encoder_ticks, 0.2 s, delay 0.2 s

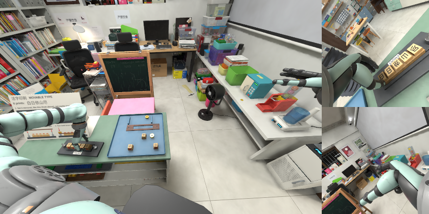R joints 34 56 0 129 63 -69 135, 510 -205 470, 51 85 -16, 86 -52 -2, 81, tips 13 -10 103, 18 89 104, 3 90 105. L joints 10 90 -40 87 137 -108 -131, 222 554 67, 3 0 -100, 95 31 3, 36, tips 12 -15 104, 18 -63 106, 3 -63 105. Torso joints 289. Base. Camera 112 30 641, 66 26 -70, 35 -94 -3
2439,2684,2046,3519,2762,1262,3583,81,13,-10,103,18,89,104,3,90,105,2160,3070,1596,3036,3608,817,552,36,12,-15,104,18,-63,106,3,-63,105,289,0,0,2048

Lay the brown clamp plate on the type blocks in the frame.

2439,2683,2045,3519,2762,1262,3583,81,13,-10,103,18,89,104,3,90,105,2160,3081,1597,3042,3620,812,554,36,13,-15,104,18,-64,106,4,-63,106,289,0,0,2048
